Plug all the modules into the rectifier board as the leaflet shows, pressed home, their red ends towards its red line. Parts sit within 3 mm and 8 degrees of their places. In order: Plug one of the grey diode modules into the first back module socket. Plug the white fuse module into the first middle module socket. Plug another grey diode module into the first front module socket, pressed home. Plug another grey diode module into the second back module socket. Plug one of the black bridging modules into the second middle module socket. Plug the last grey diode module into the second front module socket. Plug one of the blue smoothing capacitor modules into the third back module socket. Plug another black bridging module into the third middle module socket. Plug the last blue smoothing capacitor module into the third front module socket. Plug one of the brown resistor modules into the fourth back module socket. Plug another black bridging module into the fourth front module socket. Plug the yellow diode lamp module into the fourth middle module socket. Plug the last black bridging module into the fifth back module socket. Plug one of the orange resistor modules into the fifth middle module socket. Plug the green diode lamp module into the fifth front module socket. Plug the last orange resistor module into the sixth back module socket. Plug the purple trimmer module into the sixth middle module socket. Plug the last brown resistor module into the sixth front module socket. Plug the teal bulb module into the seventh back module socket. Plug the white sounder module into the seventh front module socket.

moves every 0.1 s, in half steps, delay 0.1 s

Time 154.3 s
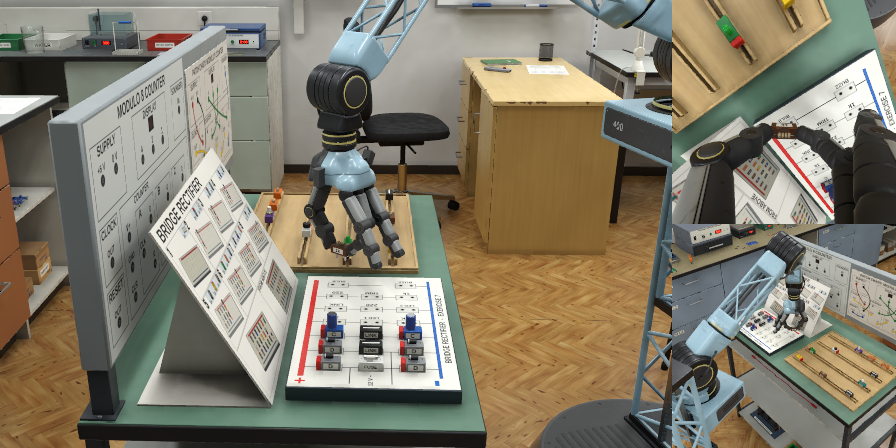C519 R499621574501600499583499444028t500473674i530603673m500525677r470599675e566481635

R495500428500462502500
R496500422500462502500
R496502420500462500500
R495504418500462500500
R493510413500464500500
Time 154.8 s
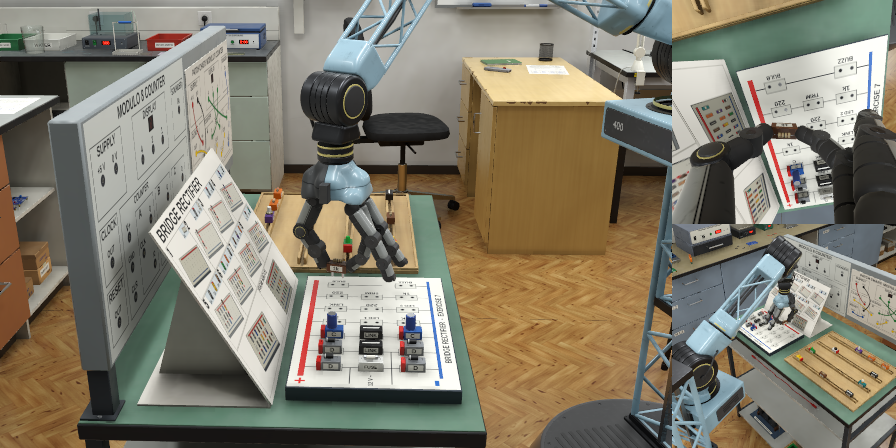C519 R498621554501600500597499476028t500473674i530603673m500525677r470599675e561489626

R494518408498468500500
R495528414500474500500
R496536442500484502500
R499536473
R499522496
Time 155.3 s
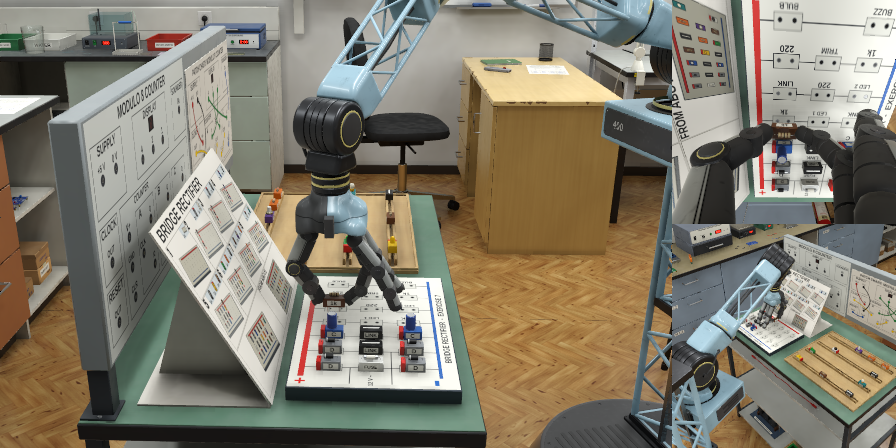C519 R496628537501600500600499495028t500473674i530603673m500525677r470599675e558500614

hold
R500500500500500500500
hold
hold
R500502502
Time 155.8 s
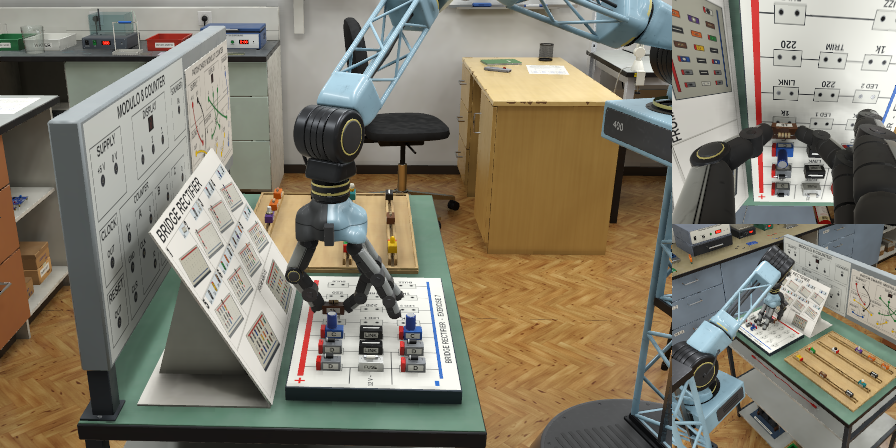C519 R496630537501600500600499495028t500473674i530603673m500525677r470599675e557501613

R502504502
R500510502
R500514502
R500516500
R500514500
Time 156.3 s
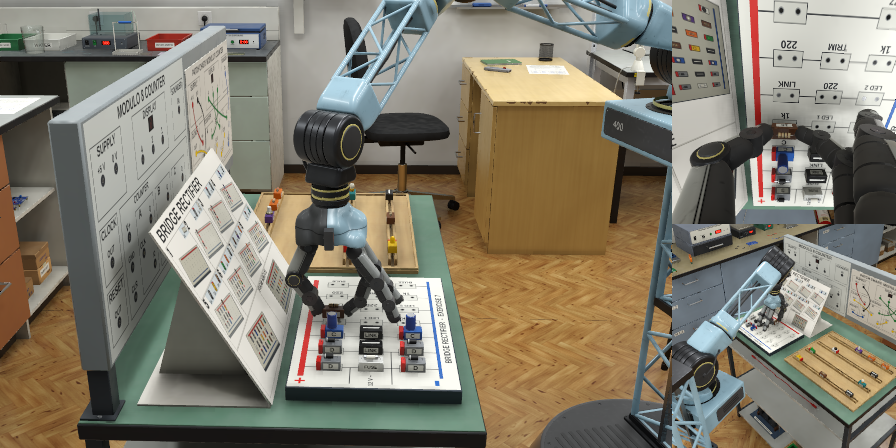C519 R496632537501600500600499495028t500473674i530603673m500525677r470599675e557502613

R500512500
hold
hold
hold
R500514500
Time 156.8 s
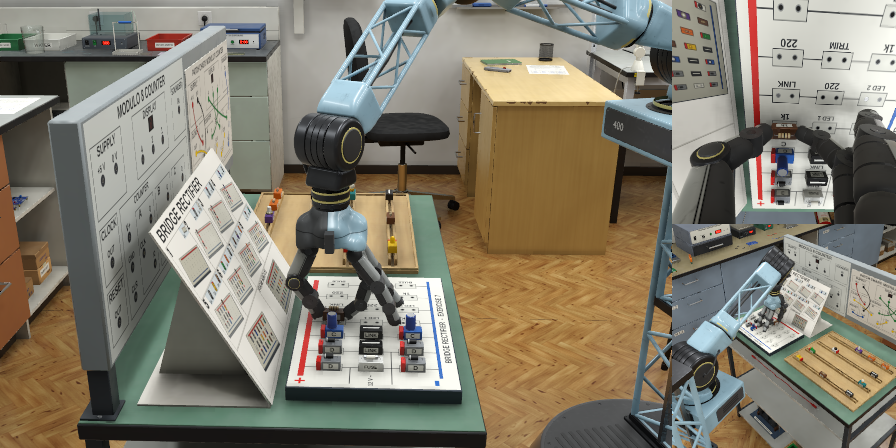C519 R496633537501600500600499495028t500473674i530603673m500525677r470599675e557503613

R500522502
R500530502
R500534502
R500532502t500535483m500447468r500499500
R500530502
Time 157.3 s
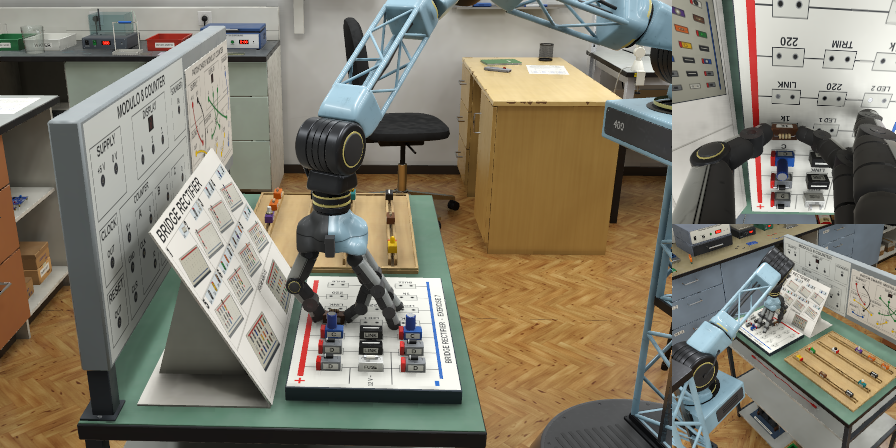C519 R496634537500600500600500495028t500474674i530603673m500525677r470598675e557504612

R500516502r500498500
R500500502500500498500r500497501
R500496502
hold
R500498502
hold
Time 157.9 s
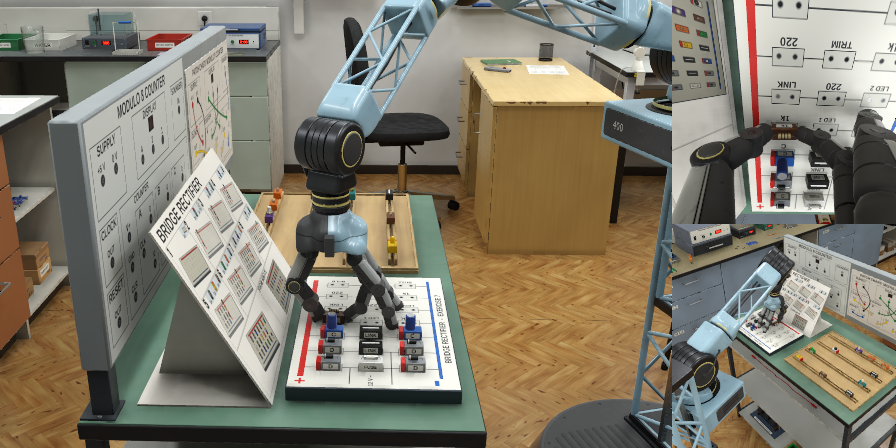C519 R496634537501600500600499495028t500474674i530603673m500525677r470595676e557504613

Rt500528488i500503498m500457479
R500500500t500510497i500501499m500484495
Rt500499500i500501500m500499500
Rm500499500
R500500500m500499500
R500494500t500500499m500500499
R500488500t500497500i500502499m500503500r500504498e501496508
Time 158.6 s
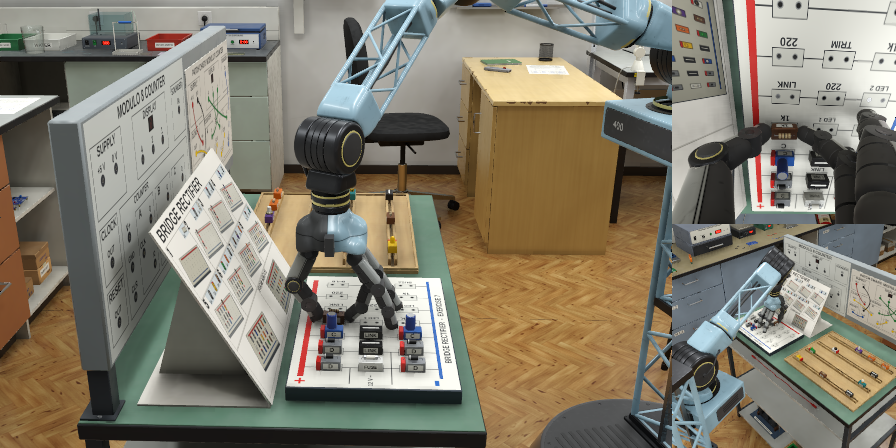C519 R496634537501600500600499495033t500471675i530603673m500528678r470595676e557503613

R500482500t500492501i500509494m500507500r500512494
R500482500t500489501i500512491m500510500r500520489
R500488500t500492501i500508494m500507501r500520488
Ri500513489r500516489
Ri500512490r500510492
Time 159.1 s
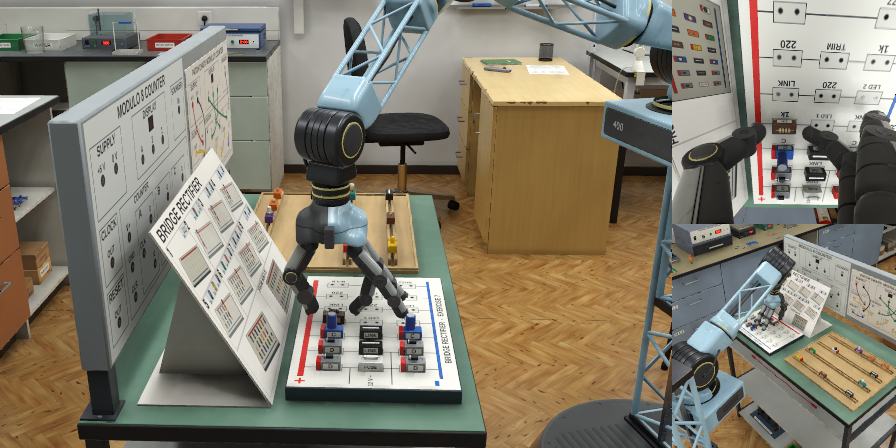C519 R496630537501600500600499495052t500462675i530610669m500537678r470616665e557502614

Ri500511491r500506494
R500496500t500498500i500506495m500501500
R500482500t500497500m500502500r500504496
R503466509r500505496
R507458538500504500500
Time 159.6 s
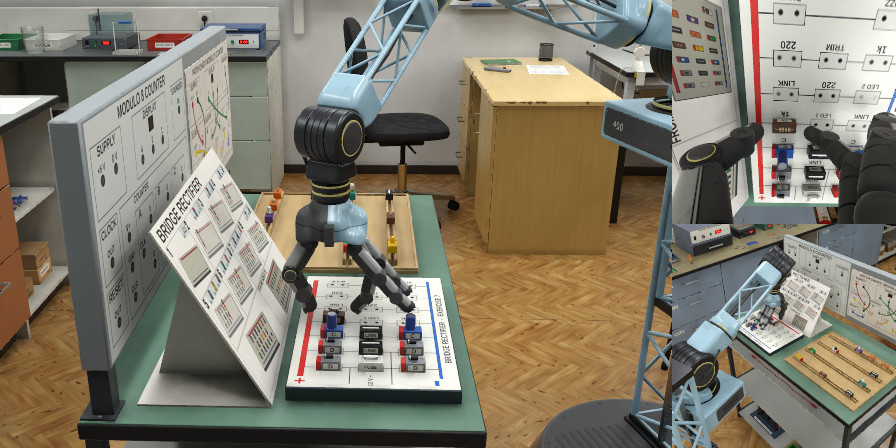C519 R496628537501600500600499495055t500460675i530617664m500538678r470620661e558499615

R515462572500508500500
R519472599500516500500
R521482608500522500500
R523492610500528498500
R522496612500530498500
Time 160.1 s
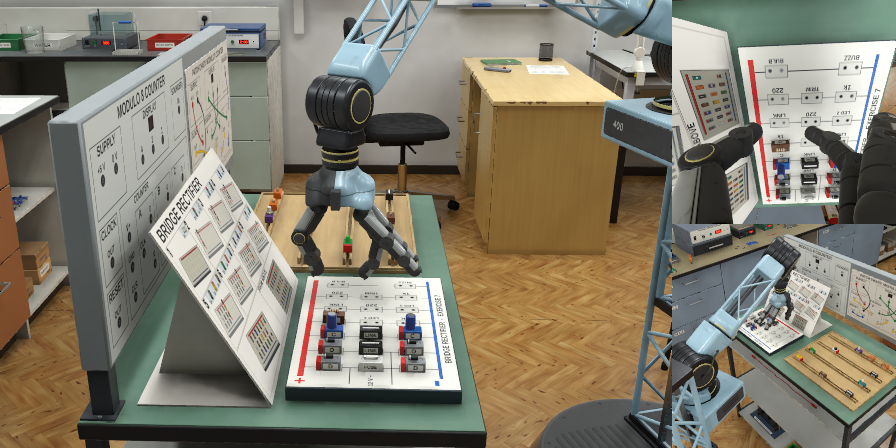C519 R501621558500600500598500482057t500459675i530617664m500539678r470625657e564484631

R522498612500532498500
R520498611500532500500
R520500611500534500500e528466560
R522500612500536498500
R522500612500536498500
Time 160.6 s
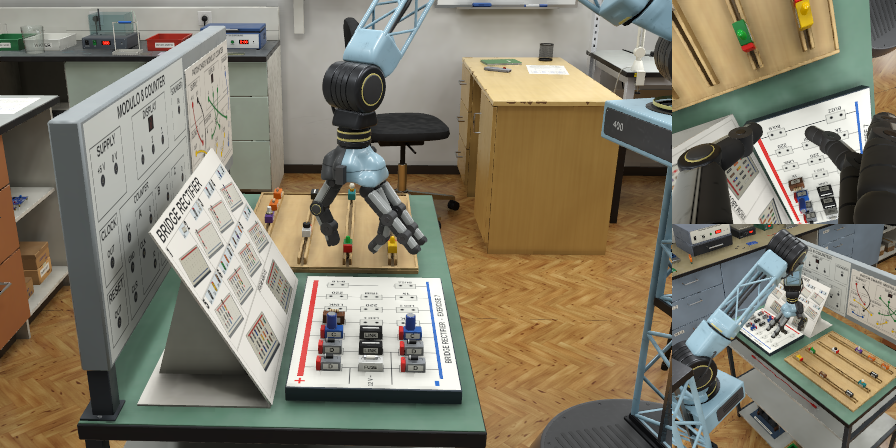C519 R506621587500600499589500454057t500459675i530617664m500539678r470625657e571474646

R521498609500536498500
R523500610502538500500
R522500612502538500500
R523498610500538500500
R521498609500538498500
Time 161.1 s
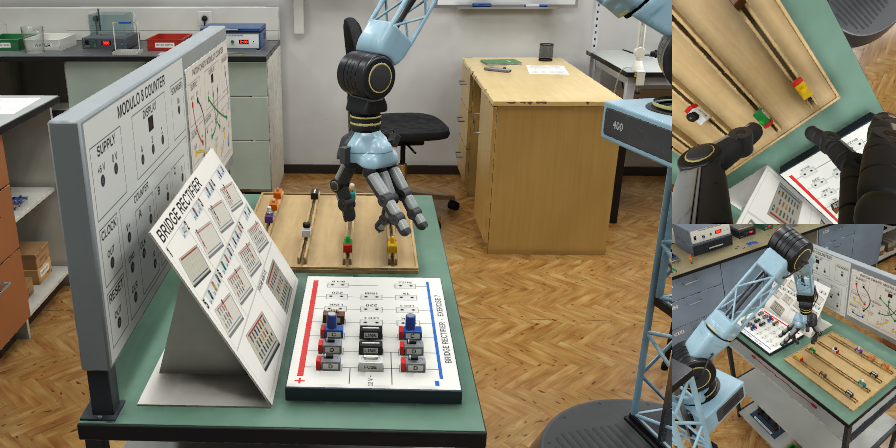C519 R512621617499600500568500427057t500459675i530617664m500539678r470625657e580466658

R521500609500538498500
R521500609500538500500
R523500610502536500500
R522498612502536500500
R523500610500536498500
